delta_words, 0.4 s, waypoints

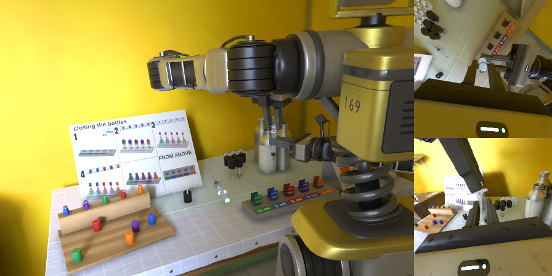R 199 327 931, -76 1 65, 65 0 76, 15. L 193 277 935, 14 98 13, 69 0 -72, 26. Base. Camera 1293, -1 31 95, 100 4 0

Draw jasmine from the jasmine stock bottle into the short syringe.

R right 8 up 31 away 75 cw 11 close 15 L right 9 up 31 away 76 tipaway 2 ccw 16 tipright 2 B500500500
